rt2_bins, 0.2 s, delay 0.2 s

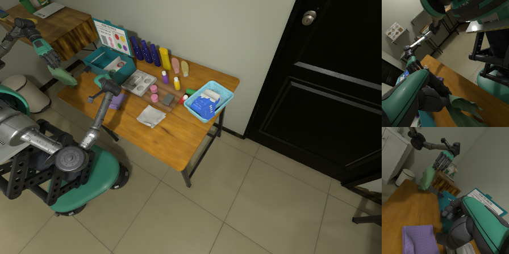R 441 -236 847, 15 42 -89, 29 85 45, 40, tips 15 20 124, 21 74 125, 4 75 125, -12 75 122, -27 77 109. L 420 96 908, -7 -12 -99, 42 90 -14, 0, tips 14 -40 125, 21 -52 126, 5 -51 127, -13 -47 122, -28 -49 109. Base. Camera 98 -1014 1528, 42 30 -86, 47 -88 -7

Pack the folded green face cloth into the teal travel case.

0 128 124 129 127 129 126 150 128 128 128 128 128 128 128 128 128 128 128 128 128 128 128 132 116 119 132 126 145 255 128 128 128 128 128 128 128 128 128 128 128 128 128 128 128 128 128 128
